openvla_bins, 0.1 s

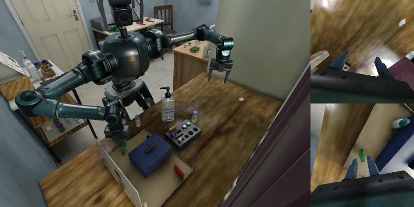R -171 204 798, 4 76 65, 100 1 -8, 28. L 366 -140 928, 5 76 64, 96 15 -25, 78. Base. Camera 744, -5 -76 -65

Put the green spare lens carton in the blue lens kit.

128 134 133 128 128 128 59 128 128 128 128 128 128 180 128 128 128
